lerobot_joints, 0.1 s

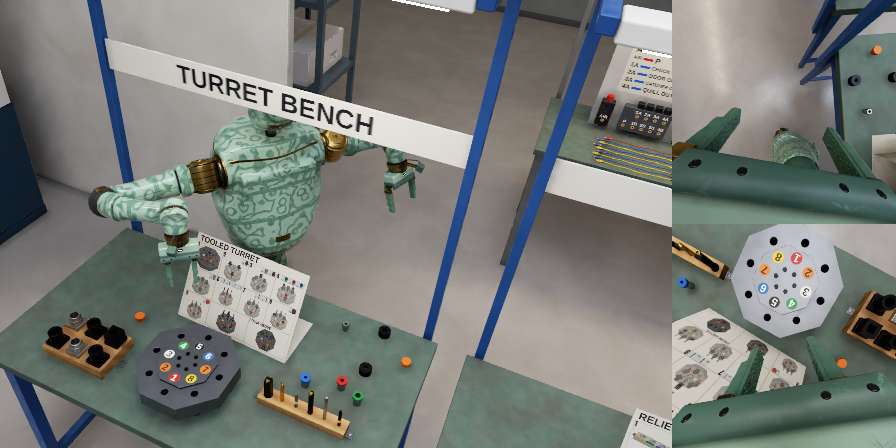R joints 124 98 -104 134 122 -113 86, 337 -421 290, 29 -6 -96, -23 -97 -1, 58. L joints 68 86 -39 139 134 -126 112, 338 367 330, 31 11 -94, 30 -95 -1, 110. Torso joints 400. Base. Camera 1574 -718 1511, -65 43 -63, 50 86 7
{"right_j1.pos": 123.7, "right_j2.pos": 97.9, "right_j3.pos": -103.6, "right_j4.pos": 133.9, "right_j5.pos": 122.1, "right_j6.pos": -112.9, "right_j7.pos": 85.8, "right_grip.pos": 53, "left_j1.pos": 68.0, "left_j2.pos": 85.9, "left_j3.pos": -39.0, "left_j4.pos": 138.7, "left_j5.pos": 133.9, "left_j6.pos": -126.4, "left_j7.pos": 112.0, "left_grip.pos": 100, "t1.pos": 399.5, "forward.pos": 0.0, "left.pos": 0.0, "turn_left.pos": 0.0}

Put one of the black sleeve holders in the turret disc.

{"right_j1.pos": 125.4, "right_j2.pos": 107.1, "right_j3.pos": -106.1, "right_j4.pos": 131.9, "right_j5.pos": 118.5, "right_j6.pos": -114.8, "right_j7.pos": 81.0, "right_grip.pos": 53, "left_j1.pos": 68.0, "left_j2.pos": 85.9, "left_j3.pos": -39.0, "left_j4.pos": 138.7, "left_j5.pos": 133.8, "left_j6.pos": -126.5, "left_j7.pos": 112.2, "left_grip.pos": 100, "t1.pos": 399.7, "forward.pos": 0.2, "left.pos": -0.2, "turn_left.pos": 0.0}
